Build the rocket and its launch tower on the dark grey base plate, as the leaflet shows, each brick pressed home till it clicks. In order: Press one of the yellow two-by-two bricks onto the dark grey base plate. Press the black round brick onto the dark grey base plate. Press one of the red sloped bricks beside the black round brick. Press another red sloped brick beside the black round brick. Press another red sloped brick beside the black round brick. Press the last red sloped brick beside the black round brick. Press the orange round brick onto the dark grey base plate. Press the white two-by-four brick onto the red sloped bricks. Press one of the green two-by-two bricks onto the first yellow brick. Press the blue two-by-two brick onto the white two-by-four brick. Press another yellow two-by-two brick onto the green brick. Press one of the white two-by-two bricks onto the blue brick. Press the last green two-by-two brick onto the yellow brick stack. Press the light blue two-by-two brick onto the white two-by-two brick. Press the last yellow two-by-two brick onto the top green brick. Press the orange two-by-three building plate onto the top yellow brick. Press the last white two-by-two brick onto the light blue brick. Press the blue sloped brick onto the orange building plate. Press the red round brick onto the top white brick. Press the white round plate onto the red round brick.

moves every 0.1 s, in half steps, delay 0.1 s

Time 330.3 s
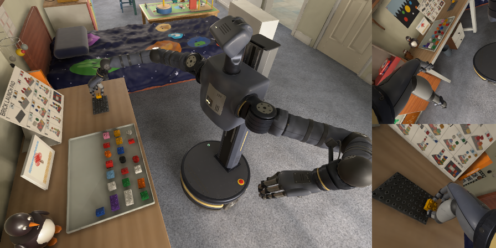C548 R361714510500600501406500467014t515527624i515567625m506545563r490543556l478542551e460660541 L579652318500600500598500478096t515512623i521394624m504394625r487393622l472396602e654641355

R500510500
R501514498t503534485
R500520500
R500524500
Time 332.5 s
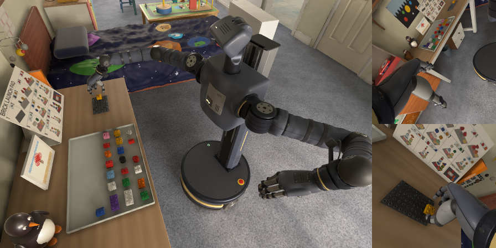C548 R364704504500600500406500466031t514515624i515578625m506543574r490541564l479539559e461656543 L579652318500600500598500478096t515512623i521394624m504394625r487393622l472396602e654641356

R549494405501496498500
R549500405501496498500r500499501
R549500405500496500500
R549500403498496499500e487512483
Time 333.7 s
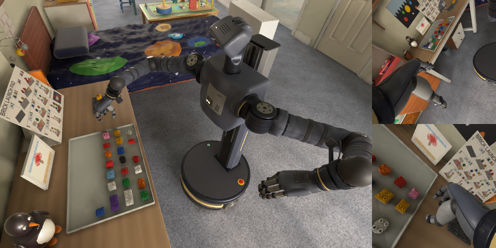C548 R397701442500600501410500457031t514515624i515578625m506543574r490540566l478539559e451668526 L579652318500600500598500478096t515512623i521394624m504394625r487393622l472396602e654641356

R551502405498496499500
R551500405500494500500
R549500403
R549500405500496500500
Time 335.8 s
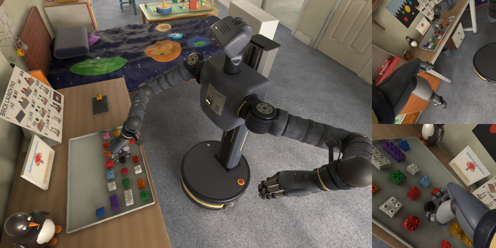C548 R425715389499600500413500450022t515521624i515572625m506543574r490540566l478539559e447683481 L579652318500600500598500478096t515512623i521394624m504394625r487393622l472396602e654641355

Rt500503500
R500502500t500503500i500496500
Rt500503500i500496500
Rt500503500i500501500
Rt501511498i501489497m500500499r500500499l501500499
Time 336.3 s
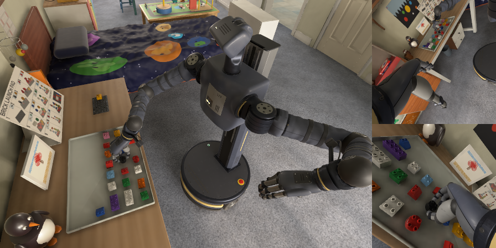C548 R425716389499600500413500450017t515524624i516568626m506543574r490540566l478539559e447684481 L579652318500600500598500478096t515512623i521394624m504394625r487393622l472396602e654641355

Rt502524493i503475491m500500497r500500497l501500497
R500496500t503533487i505465485
R499474502t503533487i506467486m500500497r500500497
R496448507t503535486i506467485m500500497r500500497l500500498
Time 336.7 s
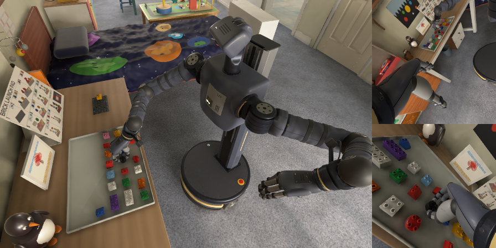C548 R425716389499600500413500450014t515526624i516566625m506543571r490540563l479539557e447683481 L579652318500600500598500478096t515512623i521394624m504394625r487393622l472396602e654641355

R483436532m500500497l500500498
R468438559500498500500m500500497r500500497l501501498e482464553
R456458580t504534486i506466485m500500497r500500497l501501498
R450480593
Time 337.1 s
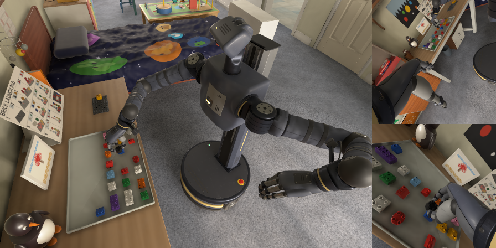C548 R420703397499600500414499449013t515526624i516566625m506543568r490540560l479540554e444678486 L579652318500600500598500478096t515512623i521394624m504394625r487393622l472396602e654641355

R448496599501498498500m500500497r500501498l500500498
R446498598
R446500598500498500500
R449500597m500501498r499501499l500501499
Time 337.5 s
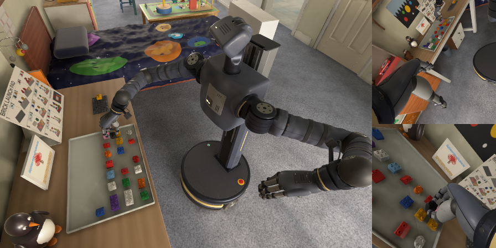C548 R408701418500600500415500448013t515527624i515566625m507543564r490541558l479540552e445674506 L579652318500600500598500478096t515512623i521394624m504394625r487393622l472396602e654641356

R449500597500498500500e521468581
R448500599
R446500598500498500500m500501500r500501499l500501499
R447500596
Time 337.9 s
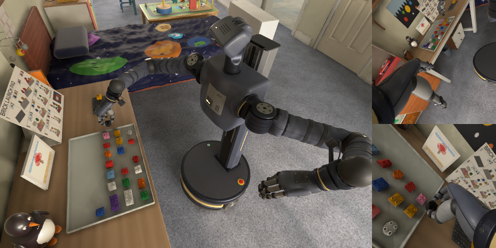C548 R397702440500600500415500447014t515527624i515566625m506544563r490541557l479541551e450668523 L579652318500600500598500478096t515512623i521394624m504394625r487393622l472396602e654641355

R446500598500498500500
R448500599
R448500599
R447500596500498500500
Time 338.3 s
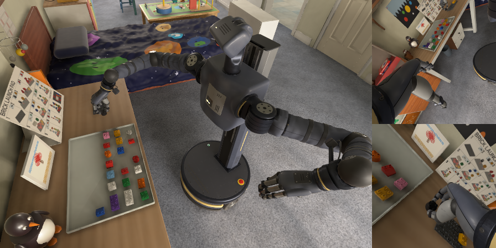C548 R385702461500600500416500446014t515527624i515566625m506545563r490542556l478542551e455662535 L579652318500600500598500478096t515512623i521394624m504394625r487393622l472396602e654641355

R447500596
R449504597
R451514591501500503500
R456524582501498503500
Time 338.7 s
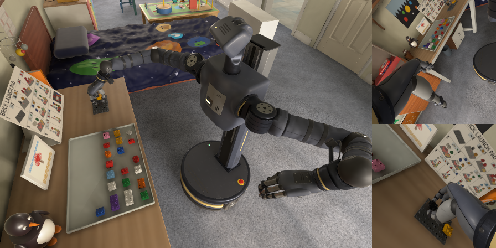C548 R374702482500600500417500445014t515527624i515566625m506545563r490542556l478542551e459658540 L579652318500600500598500478096t515512623i521394624m504394625r487393622l472396602e654641355

R471534554
R488538523
R496524505
R499508502
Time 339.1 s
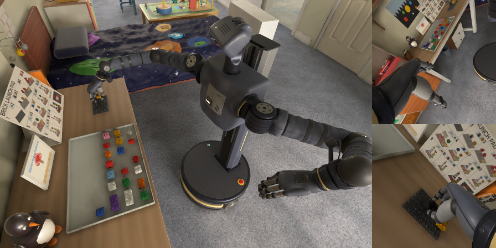C548 R368709491499600500417499444014t515527624i515566625m506545563r490542556l478542551e459660540 L579652318500600500598500478096t515512623i521394624m504394625r487393622l472396602e654641355

hold
hold
R498510499500498500500
R496520499498496499500
R496524499
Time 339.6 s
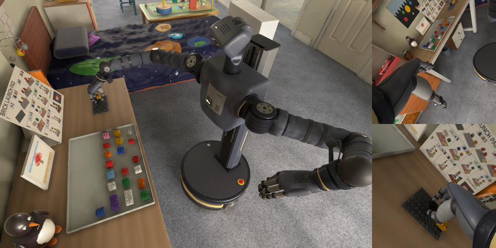C548 R368710491499600500417499444014t515527624i515566625m506545563r490542556l478542551e459660540 L579652318500600500598500478096t515512623i521394624m504394625r487393622l472396602e654641355

R498522499
R500516500
R502512501e498498499
R502512501e499494502
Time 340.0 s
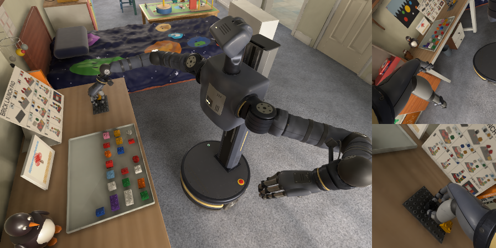C548 R367715491499600499418499443014t515527624i515566625m506545563r490542556l478542551e459662539 L579652318500600500598500478096t515512623i521394624m504394625r487393622l472396602e654641355

R500514500
R500520500t503534486r500501500
R500524500
R500524500
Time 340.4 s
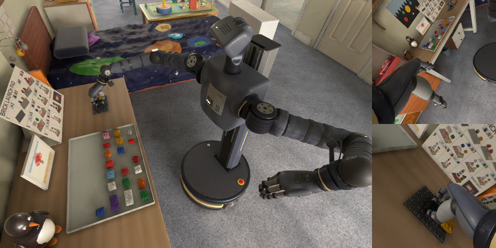C548 R368716491499600499418498443014t515527624i515566625m506545563r490542556l478542551e459662539 L580652318499600500598501478096t515512623i521394624m504394625r487393622l472396602e654641356

hold
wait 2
R500512500t501518495i503482494
R500506500t500501500i500499500
R500504500t500498500i500501500
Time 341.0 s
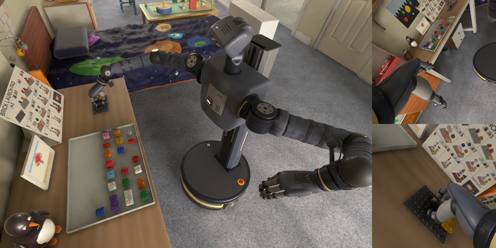C548 R368716491499600499418498443014t515527624i515567625m506545563r490543556l478542551e459662539 L580652318499600500598501478096t515512623i521394624m504394625r487393622l472396602e654641355

R500502500t500498500i500502500
R500500500t500497500i500503500
Rt500492500i500508500m500499503r500499502l500499501
R500498500t500490500i500510500m500499507r500500504l501497503
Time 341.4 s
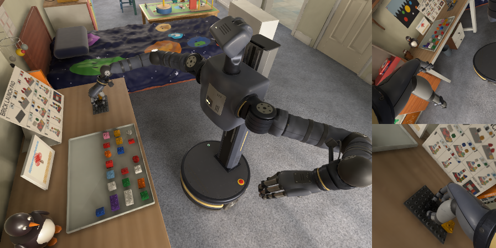C548 R368717491499600500418499443019t515524624i515570625m506545563r490543556l478542551e459662539 L579652318500600500598500478096t515512623i521394624m504394625r487393622l472396602e654641355

R500492500t500493500i500507500m500498507r500499504l500499504
R500474500i500502500m500500506r500497504l500499503
R503452497m500500505r500498504l500499506
R520440479500502500500r500498504
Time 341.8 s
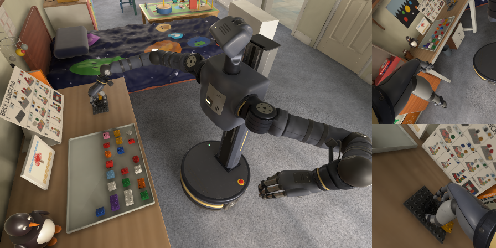C548 R368714491499600499418499443031t514515624i515578625m506543570r490541561l478540554e459661539 L579652318500600500598500478096t515512623i521394624m504394625r487393622l472396602e654641355

R538440456500504500500t500501500r500500502
R553456437500504500500r500500502
R562476428501506498500
R566492423501506498500r500500502
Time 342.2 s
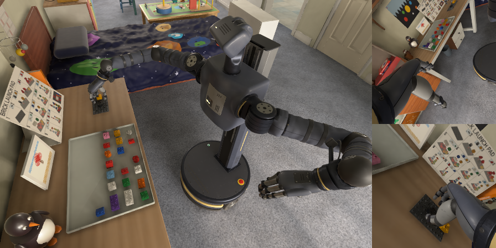C548 R375702483499600500417499445031t515515624i515578625m506543574r490540564l478539559e460657542 L579652318500600500598500478096t515512623i521394624m504394625r487393622l472396602e654641355

R566498423500506500500
R568502422498508499500
R568502422499508497500
R567500421501508498500
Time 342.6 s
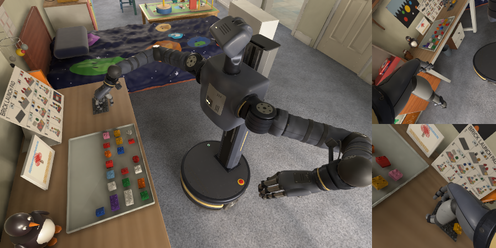C548 R389701466499600500414499449030t515515624i515578625m506543574r490540566l478539559e460657542 L579652318500600500598500478096t515512623i521394624m504394625r487393622l472396602e654641355

R565498420500506500500
R567500421500506500500
R568500424501508498500e474530453
R567500421501508498500e470530446
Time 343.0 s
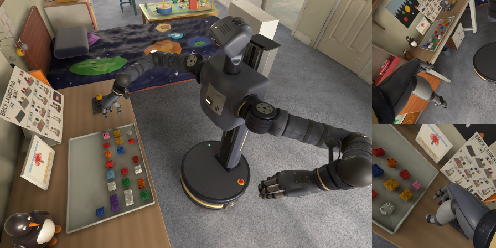C548 R404701449499600500411499454030t515515624i515578625m506543574r490540566l478539559e456663536 L579652318500600500598500478096t515512623i521394624m504394625r487393622l472396602e654641355

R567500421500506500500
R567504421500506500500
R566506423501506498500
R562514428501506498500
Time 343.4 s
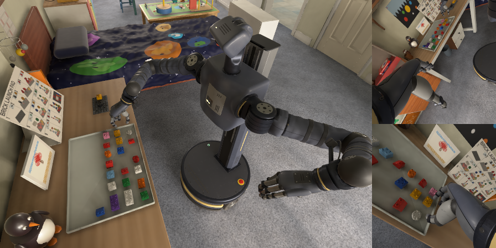C548 R419702433499600500409499459030t515515624i515578625m506543574r490540566l478539559e450671522 L579652318500600500598500478096t515512623i521394624m504394625r487393622l472396602e654641355

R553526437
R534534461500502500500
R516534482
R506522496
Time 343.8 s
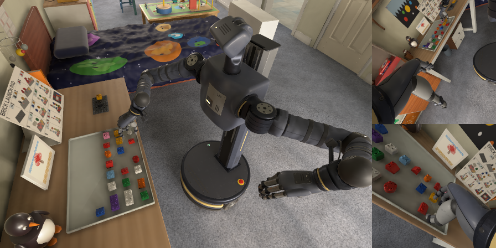C548 R430706420500600500408500462030t515515624i515578625m506543574r490540566l478539559e448679508 L579652318500600500598500478096t515512623i521394624m504394625r487393622l472396602e654641355

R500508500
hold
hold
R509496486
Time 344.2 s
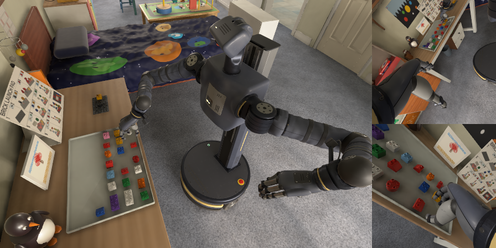C548 R431709419500600500407500462030t515515624i515578625m506543574r490540566l478539559e449680507 L579652318500600500598500478096t515512623i521394624m504394625r487393622l472396602e654641355

R518494472
R519498468
R515504473500502500500
R509504486
